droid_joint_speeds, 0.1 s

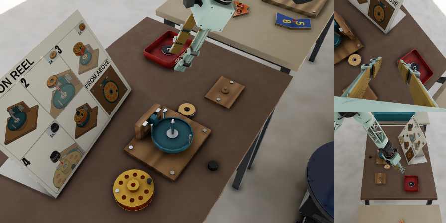R joints 67 44 111 -124 -3 -78, 381 -777 98, 19 -34 -92, -71 -70 11, 66. Torso joints 155. Camera 1066 -367 760, -54 -36 -76, -56 83 1

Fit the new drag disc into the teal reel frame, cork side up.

[0.08, 0.01, -0.02, 0.43, -0.55, -1.01, 0.63, 0.000]
